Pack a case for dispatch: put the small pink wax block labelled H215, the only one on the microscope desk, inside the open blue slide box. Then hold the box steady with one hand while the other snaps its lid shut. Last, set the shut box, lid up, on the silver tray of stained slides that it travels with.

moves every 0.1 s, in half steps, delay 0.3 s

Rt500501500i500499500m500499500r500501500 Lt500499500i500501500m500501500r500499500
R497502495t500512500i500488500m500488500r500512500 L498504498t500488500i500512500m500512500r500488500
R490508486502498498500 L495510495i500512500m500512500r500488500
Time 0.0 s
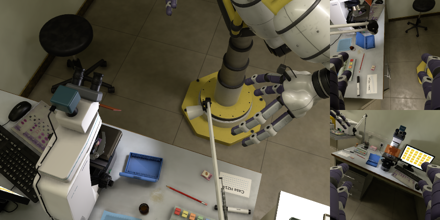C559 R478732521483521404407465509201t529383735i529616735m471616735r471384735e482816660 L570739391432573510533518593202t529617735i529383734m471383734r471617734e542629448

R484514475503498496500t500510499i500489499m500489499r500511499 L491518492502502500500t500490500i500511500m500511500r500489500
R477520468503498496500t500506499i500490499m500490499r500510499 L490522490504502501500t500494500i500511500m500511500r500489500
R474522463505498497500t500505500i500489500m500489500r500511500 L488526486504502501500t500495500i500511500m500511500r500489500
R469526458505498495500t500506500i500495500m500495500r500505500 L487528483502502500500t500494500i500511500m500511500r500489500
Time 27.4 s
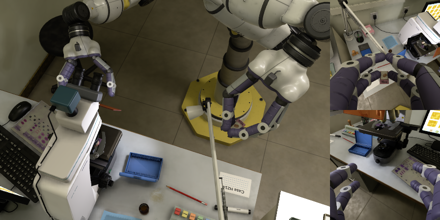C559 R419784436515553416402500482158t529408735i529592734m471592734r471408735e471784595 L546699355448575459430490571000t529512734i529490734m471476734r471520734e510656470

L420494494494486497500e454606506
L420506494494486497500e461604511
L420520494494486497500e464612508
L424532491492486497500e469620501
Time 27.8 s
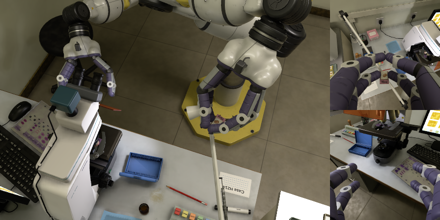C559 R419784436515553416402500482158t529408735i529592734m471592734r471408735e471784595 L531693354458575450421496561000t529512734i529490734m471476734r471520734e495682470

L427544487492488497500e473626501
L429552487494488497500e480626500
L435556487494486497500e487626496
L438560485492486497500e494622501
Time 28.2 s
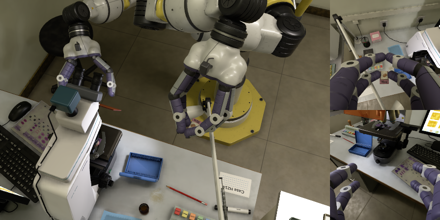C559 R419784436515553416402500482158t529408735i529592734m471592734r471408735e471784595 L515697352467575442414502551000t529512734i529490734m471476734r471520734e487706472

L438562485492486499500e501624496
L437568489492484499500e509630497
L439580489490482496500e516630515
L447598501491480494500e524628539
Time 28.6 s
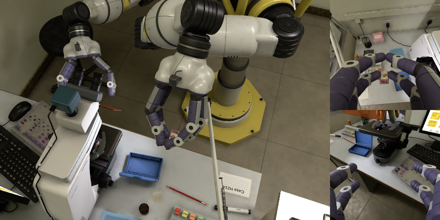C559 R419784436515553416402500482158t529408735i529592734m471592734r471408735e471784595 L501709349477573435409507540000t529512734i529490734m471476734r471520734e484733472

L463602512493480493500e529616546
L484600524495480491500e534608547
L499600530497482491500
L502600533497484491500
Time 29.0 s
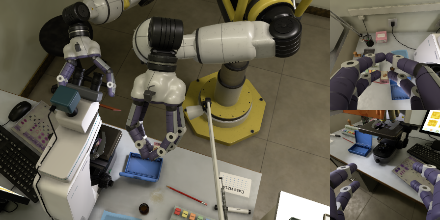C559 R419785436515553416402500482158t529408735i529592734m471592734r471408735e471784595 L490726348491569428404513525000t529512734i529490734m471476734r471520734e487761475

L509596532499486492500e542586540
L507592530499490494500e549598511
L504590525e557606490
L500596524500500500500e568616471
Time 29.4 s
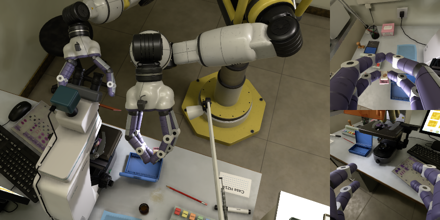C559 R420784436516553416402500481158t529408735i529592734m471592734r471408735e471784595 L490748354505567426402519511000t529512734i529490734m471476734r471520734e495783486

L492598523499506504500e577616467
L484604520503512509500e585612464
L476598520504518513500e582590486
L474588520505522515500e579576492
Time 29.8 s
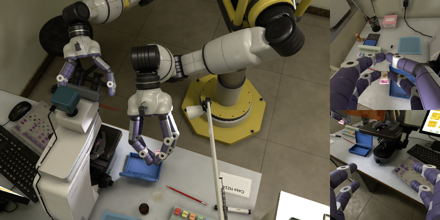C559 R420784436516553416402500482158t529408735i529592734m471592734r471408735e471784595 L490767360508565424402520507000t529512734i529490734m471476734r471520734e508807487

L473578526507522516500e574566497
L477564524507522516500e559546512
L479548525506520513500e547532521
L484534522506514511500e540528501
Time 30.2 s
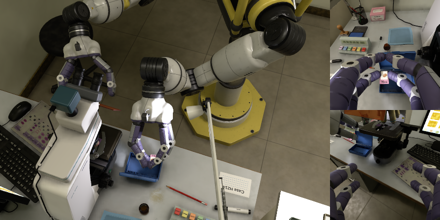C559 R420784436516553416402500482158t529408735i529592734m471592734r471408735e471784595 L485786364495564424402513518000t529512734i529490734m471476734r471520734e528829483

L489526516505510509500e535526486
L494516509503508505500e524520482
L497506504504506503500e506506489
L498502500
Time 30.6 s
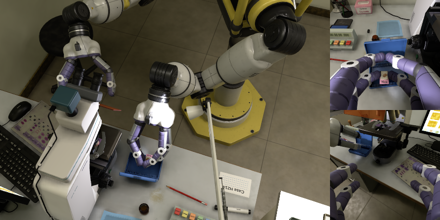C559 R419784436515553416402500482158t529408735i529592734m471592734r471408735e471784595 L479798370478565428405502531000t529512734i529490734m471476734r471520734e541838486

L500500500502500500500
hold
hold
hold
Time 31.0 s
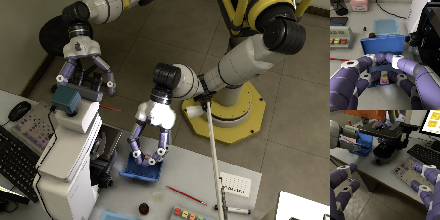C559 R420784436515553416402500482158t529408735i529592734m471592734r471408735e471784595 L479800371474565429406500534000t529512734i529490734m471476734r471520734e544841484

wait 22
L498502498
L495506495
L493508495
L495508495500498500500
L495508495
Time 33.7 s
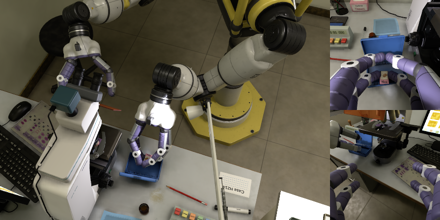C559 R420784436515553416402500482158t529408735i529592734m471592734r471408735e471784595 L479800371474566429406500534000t529512734i529490734m471476734r471520734e544841484

L495508495502498500500
L495508495
L495508495
L495510495
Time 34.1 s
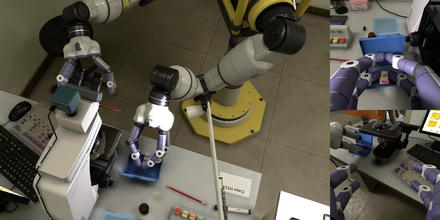C559 R419784436515553416402500482158t529408735i529592734m471592734r471408735e471784595 L477802370475566429406500533000t529512734i529490734m471476734r471520734e544841484

L495510495500500498500
L496510497
L498510498
L499512496
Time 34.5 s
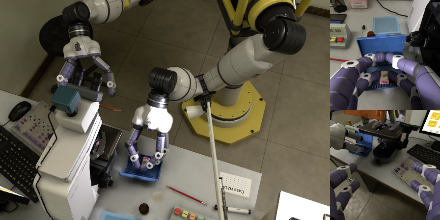C559 R420784436515553416402500482158t529408735i529592734m471592734r471408735e471784595 L476803369476567429405500532000t529512734i529490734m471476734r471520734e544841483

L499512496
L498510498e507506497
L498506500e507504497
L500504500e504502499
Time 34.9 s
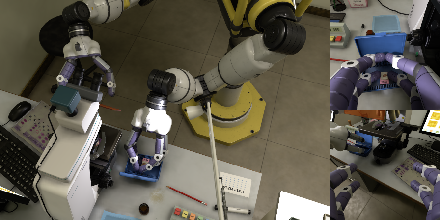C559 R420784436515553416402500482158t529408735i529592734m471592734r471408735e471784595 L476805368476567430405500532000t529512734i529490734m471476734r471520734e544841484

Le502500500
L500504498
hold
hold
